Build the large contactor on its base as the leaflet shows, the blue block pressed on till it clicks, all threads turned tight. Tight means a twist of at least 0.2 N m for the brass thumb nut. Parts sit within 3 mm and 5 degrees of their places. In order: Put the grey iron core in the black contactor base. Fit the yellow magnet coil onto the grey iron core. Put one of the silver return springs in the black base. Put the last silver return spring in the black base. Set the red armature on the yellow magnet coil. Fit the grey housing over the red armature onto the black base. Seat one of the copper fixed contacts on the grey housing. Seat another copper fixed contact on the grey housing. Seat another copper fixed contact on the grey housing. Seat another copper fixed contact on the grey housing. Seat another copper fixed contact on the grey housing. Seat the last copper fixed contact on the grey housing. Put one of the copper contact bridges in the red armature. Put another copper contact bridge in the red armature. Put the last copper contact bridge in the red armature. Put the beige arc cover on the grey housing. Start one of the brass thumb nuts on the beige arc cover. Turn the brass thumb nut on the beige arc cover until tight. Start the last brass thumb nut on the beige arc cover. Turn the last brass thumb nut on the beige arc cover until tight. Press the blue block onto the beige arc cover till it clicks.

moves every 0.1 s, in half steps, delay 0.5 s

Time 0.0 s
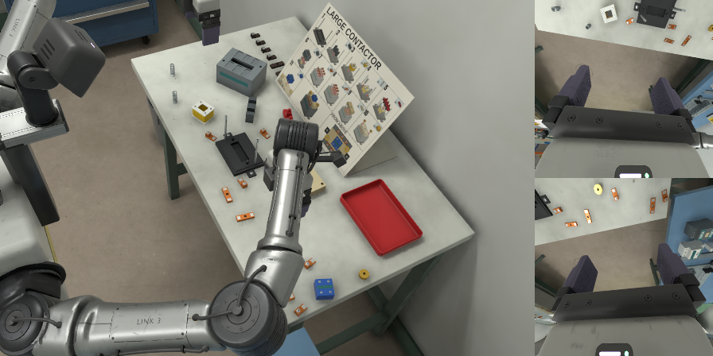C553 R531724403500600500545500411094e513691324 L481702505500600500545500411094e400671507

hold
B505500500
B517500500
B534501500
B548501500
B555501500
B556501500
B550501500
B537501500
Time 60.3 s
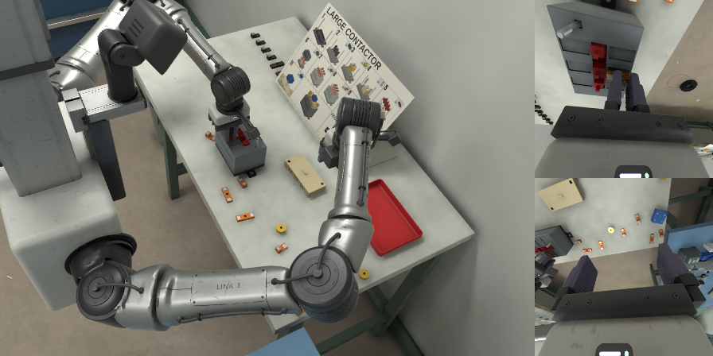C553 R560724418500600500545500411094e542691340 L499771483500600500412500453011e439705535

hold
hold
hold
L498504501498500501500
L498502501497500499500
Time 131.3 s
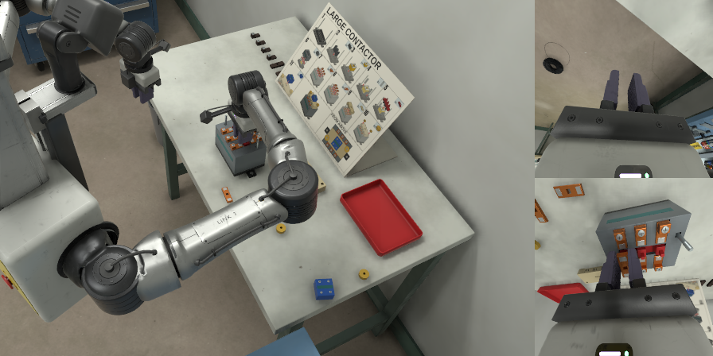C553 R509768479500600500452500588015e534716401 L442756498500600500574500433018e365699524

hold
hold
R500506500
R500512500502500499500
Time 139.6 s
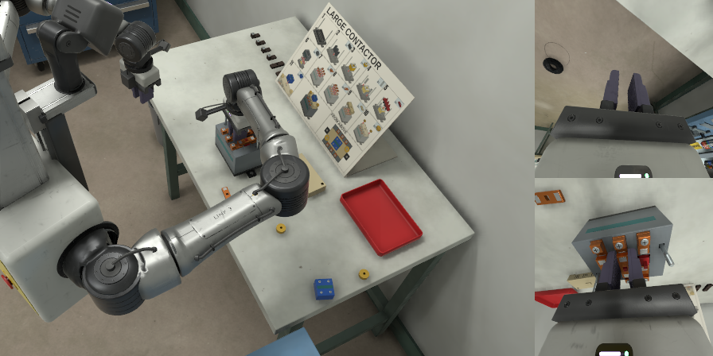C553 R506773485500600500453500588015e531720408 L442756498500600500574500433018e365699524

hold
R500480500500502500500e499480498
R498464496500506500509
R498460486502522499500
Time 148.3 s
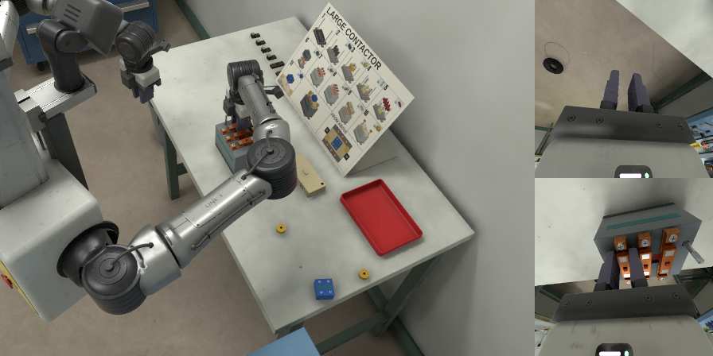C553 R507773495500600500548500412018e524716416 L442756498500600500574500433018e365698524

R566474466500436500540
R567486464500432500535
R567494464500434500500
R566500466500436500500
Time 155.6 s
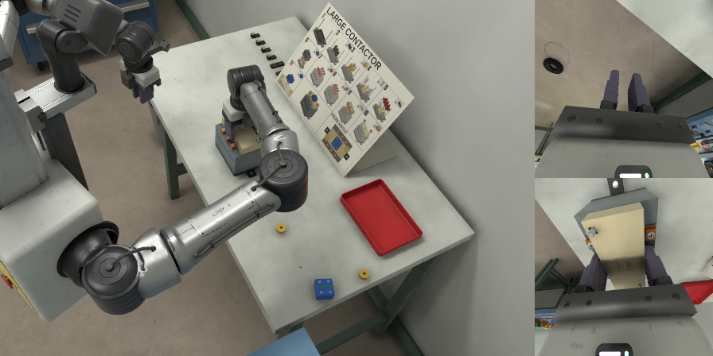C553 R508771487500600500588500547057e530717408 L442756498500600500574500433018e365698524

hold
hold
R501484497
R503466492500496500473
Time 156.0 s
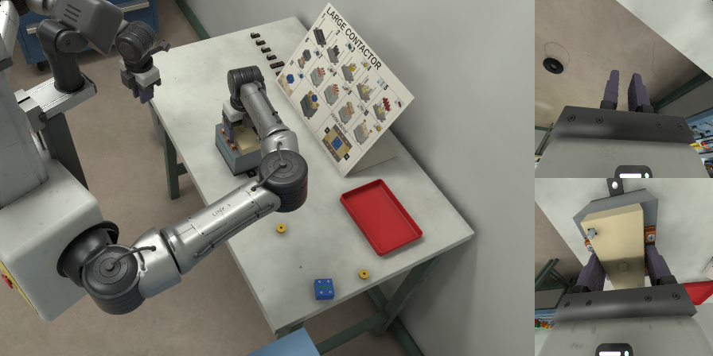C553 R508771487500600500588500547062e530717409 L442756498500600500574500433018e365698524

R516454471502486499500e519470468
R528456444500474500500e533468442
R543468413500460500500e547480418
R549486397498450501500e552496400
R552512391498448501500e550510395
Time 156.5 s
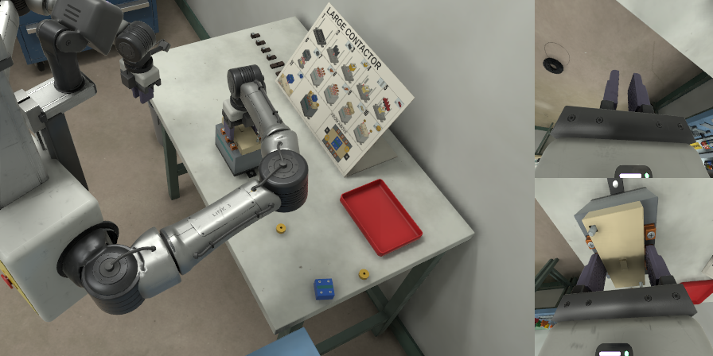C553 R508768486500600500588500548062e530716408 L442756498500600500574500433018e365698524

R550532395498450501500e542518396
R548554400500452500500e534530400
R546566405500454500500e527532403
R545572408498456501500
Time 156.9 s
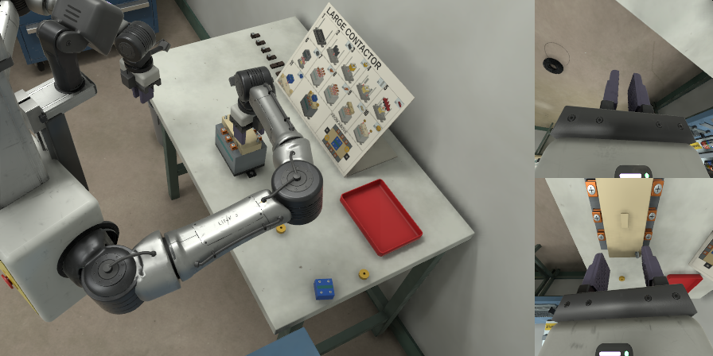C553 R516761471500600501572499569042e539711392 L442756498500600500574500433018e365699524

R544572411498456501500
R540568419500458500500
R537562425500464500500
R530548439500472500500
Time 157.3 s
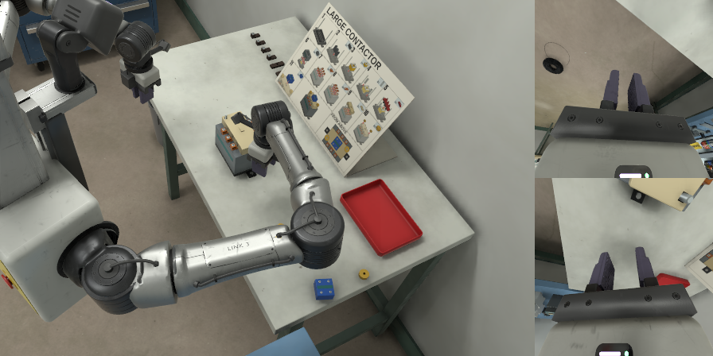C553 R526771450500600501545499590035e546716371 L442756498500600500574500433018e365699524

R522534455500480500500
R513522475499486498500
R508512488499492498500
R504506494
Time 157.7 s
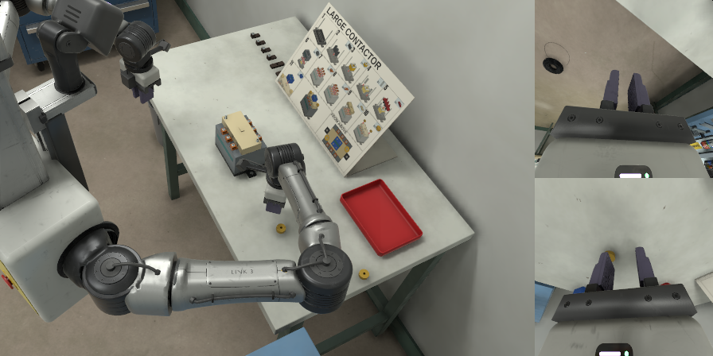C553 R534785433500600500517500599035e548724354 L442756498500600500574500433018e365699524

R501502497
hold
hold
R499514503
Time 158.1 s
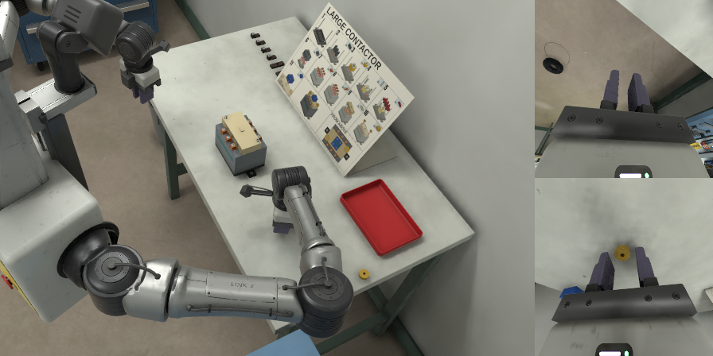C553 R537790426500600500505500600035e548726347 L442756498500600500574500433018e365699524

R500528500
R500530500
R500520500
hold
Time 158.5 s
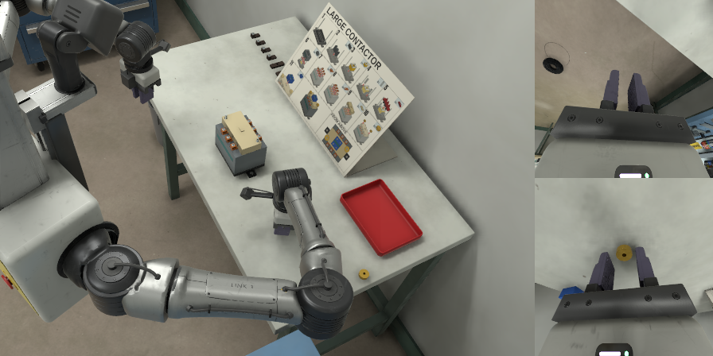C553 R537790426501600500505500600035e548726347 L442756498500600500574500433018e365699524

hold
hold
R500500500501500502484
hold
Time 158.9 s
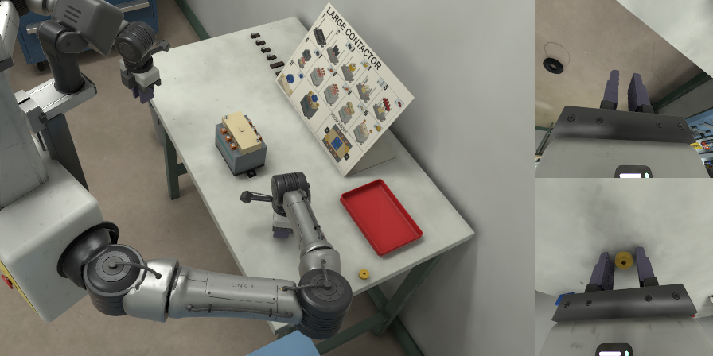C553 R537795426500600500505500600035e548728348 L442756498500600500574500433018e365699524

R500500500500500500500
hold
hold
hold
hold
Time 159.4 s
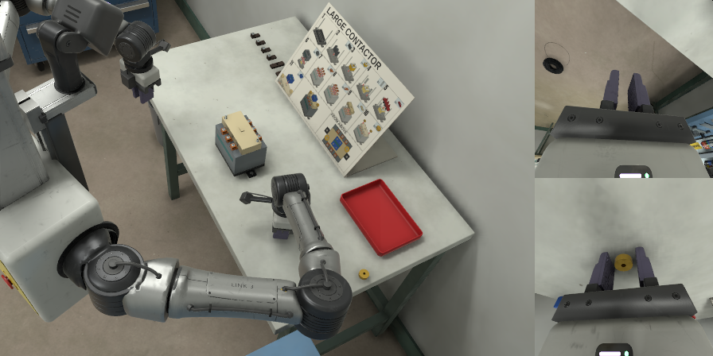C553 R537796426500600500505500600035e548729348 L442756498500600500574500433018e365699524

hold
hold
hold
R499484503e501484502
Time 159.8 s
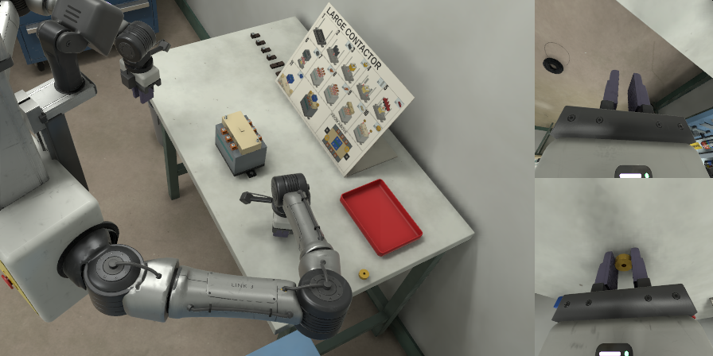C553 R537796426500600500505500600023e548729348 L442756498500600500574500433018e365699524

R496468511500498500500
R490450533500494500500
R480442555500492500500
R471434578500488500500
R467436593500486500500
R465436599500484500500
R465436599500484500500e482466598
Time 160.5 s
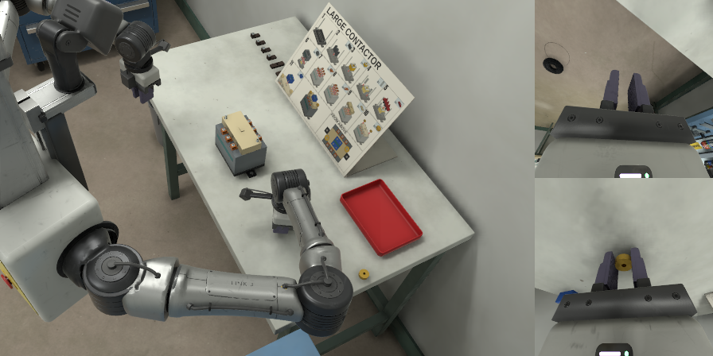C553 R536790429500600500504500600023e548725350 L442756498500600500574500433018e365698524

R465436599500484500500e476464598
R465438599500484500500e469468599
R465444594500486500500e466476592
R468454586502486499500e464476582
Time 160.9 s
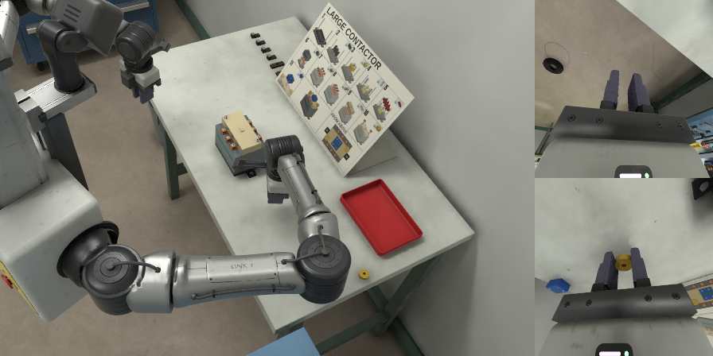C553 R530777446500600500494500600023e547720367 L442756498500600500574500433018e366698524

R475476566502490499500e470492566
R484494547500492500500e478502545
R492508526e487504525
R498512510
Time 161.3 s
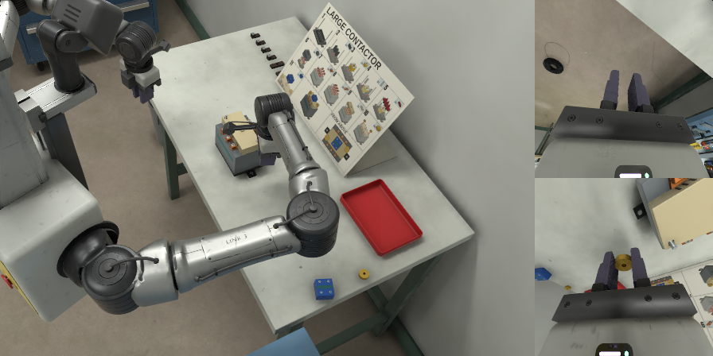C553 R523764467500600500483500599023e541714387 L442756498500600500574500433018e366698524

R500508500
hold
hold
hold
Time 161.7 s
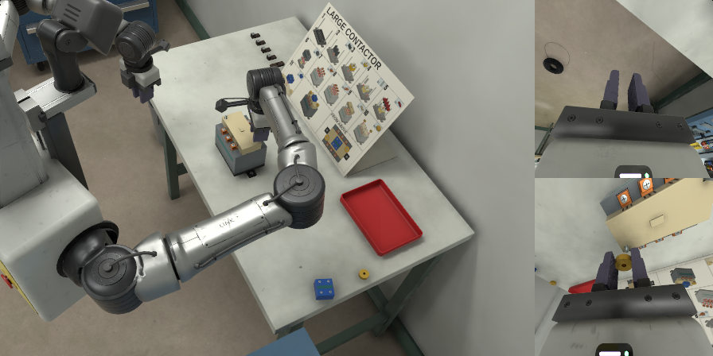C553 R519762477500600500477500597023e536713397 L442756498500600500574500433018e366698524

R500506500
R500514500
R500516500
R498512501
hold
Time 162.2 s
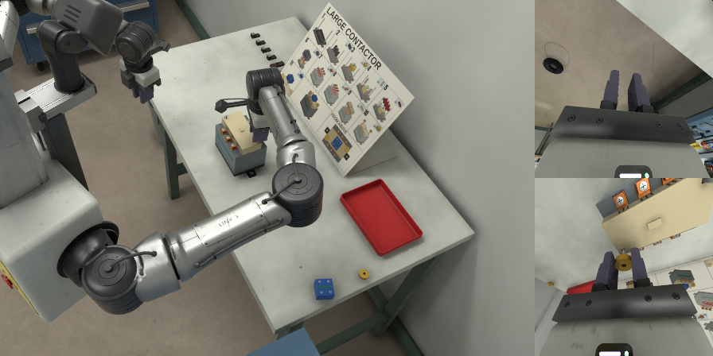C553 R519763477500600500477500597023e536713398 L442756498500600500574500433018e365699524

hold
hold
R500504500500500500490
R500510500501500502500
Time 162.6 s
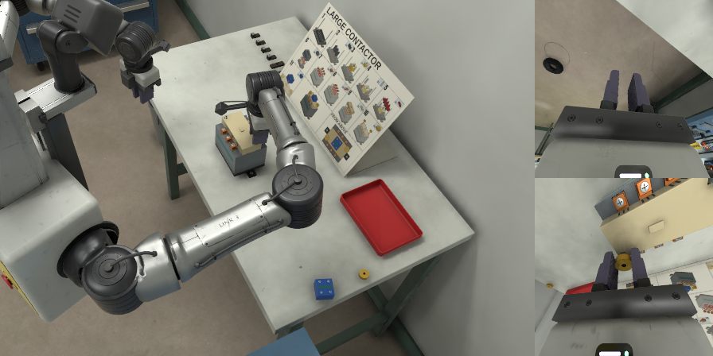C553 R519765477500600500477500597023e536715398 L442756498500600500574500433018e365699524

R500510500
hold
hold
hold
hold
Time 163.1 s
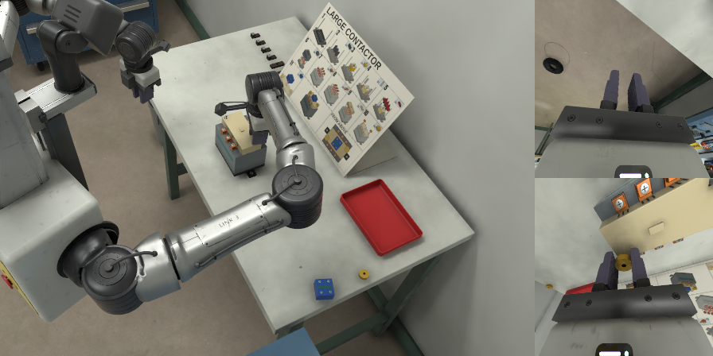C553 R519766477500600500477500597022e536715398 L442756498500600500574500433018e365699524

R498502501500548500500
R499502503500596500500e499492498
R499502503500620500500
R499502503500622500500
R499502503501624502500e500496500
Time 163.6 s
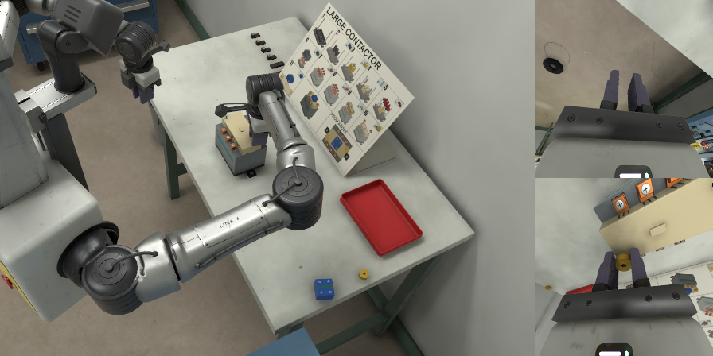C553 R519767477499600500477500597022e536716398 L442756498500600500574500433018e365699524

R501502502500624500500
R501502502500624500500e499490498
R501502502502622499500
R500502500502622499500e498488501
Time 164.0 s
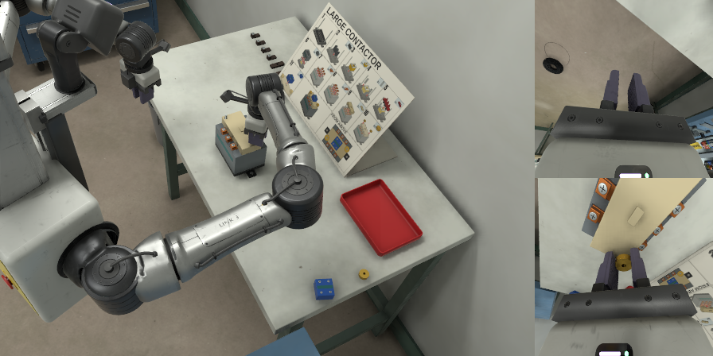C553 R519767477499600500550500587022e536715398 L442756498500600500574500433018e365699524

R500502500502622499500
R500502500500624500500e497490503
R500502500500624500500
R500502500500624500500e496486502
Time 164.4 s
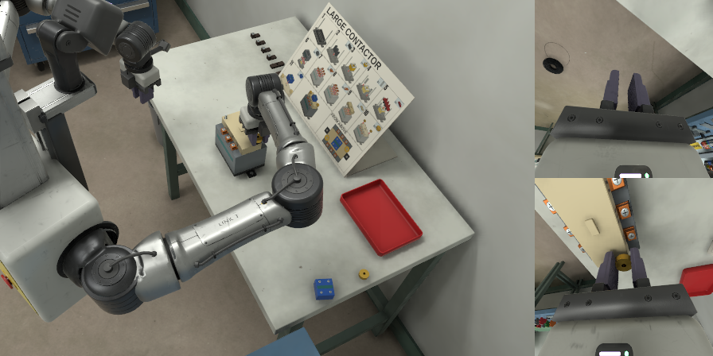C553 R519767477500600501599500517022e536713397 L442756498500600500574500433018e365698524

R500502500500622500500
R500502500502624499500
R500502500502624499500e496486502
R498502501500622500500
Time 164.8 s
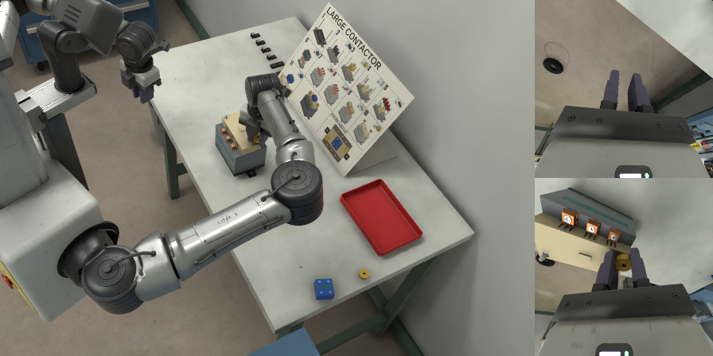C553 R519767477501600501576500435022e536711398 L442756498500600500574500433018e365698524

R498502501500622500500
R498502501500624500500e496488502
R498502501500616500510
R498502501502574499509
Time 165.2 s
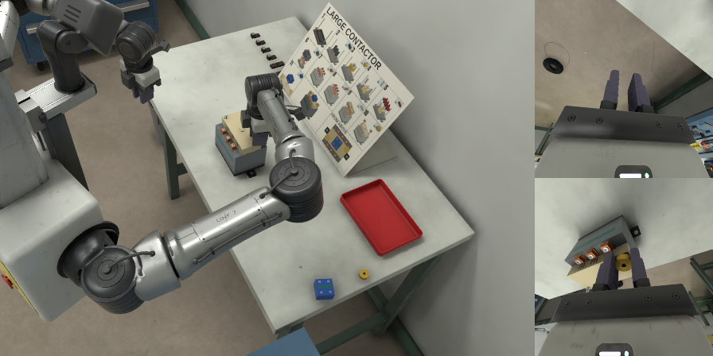C553 R519767477501600500499500400022e535708398 L442756498500600500574500433018e365699524

R498502501502530499500
hold
hold
hold
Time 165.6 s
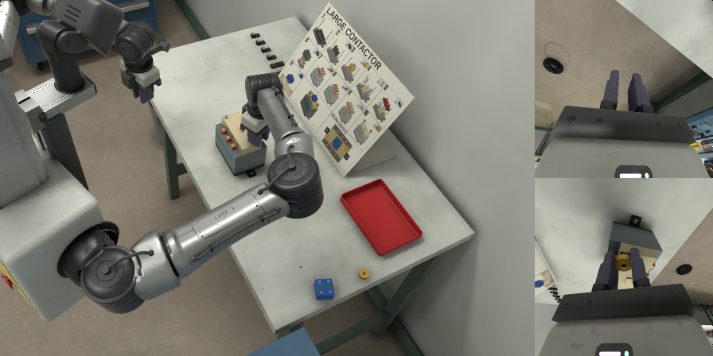C553 R519767477501600499424500435022e534706399 L442756498500600500574500433018e365698524

hold
hold
R500500500498452501500
R500500500498406501500e502508499
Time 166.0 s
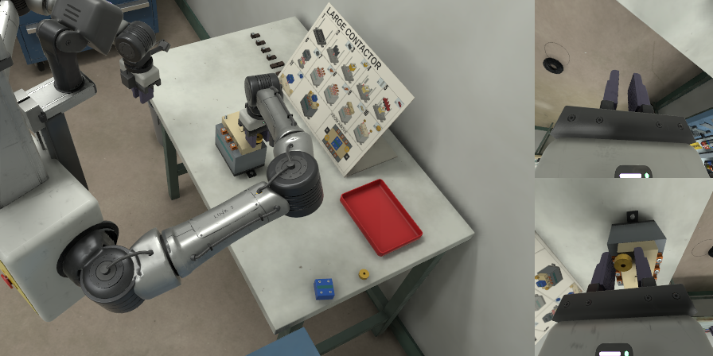C553 R519767477501600499416500446031e534706399 L442756498500600500574500433018e365698524

R501500502500384500500
R501498502500382500500
R500500500500380500500e504512498
R500500500500380500500
R500500500500382500500e503506497
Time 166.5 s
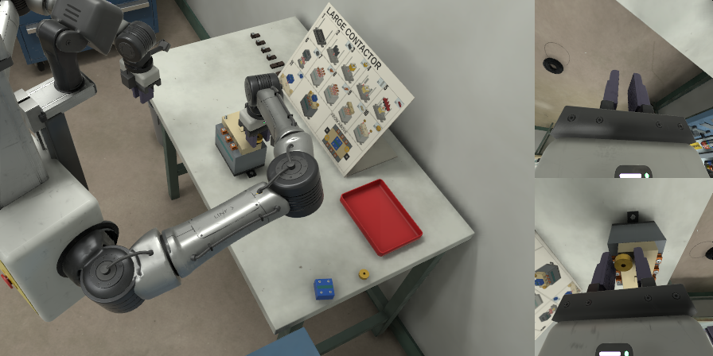C553 R519767477501600499430500429031e534707399 L442756498500600500574500433018e365698524

R500500500500382500500
R500498500500382500500
R500500500500380500500e503508497
R500500500500380500500
